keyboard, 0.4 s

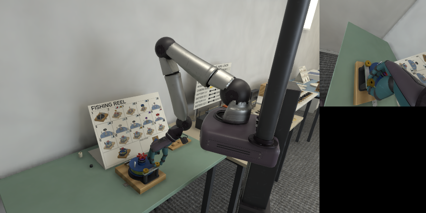R 23 624 874, -4 100 -2, -97 -5 -23, 18, tips 13 29 124, 24 61 126, 6 62 125, -9 40 58, -21 40 53. Base. Camera 732, 2 35 94, 100 -6 0

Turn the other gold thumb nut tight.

> a1 w1 e43 x15 ring -1 1 0
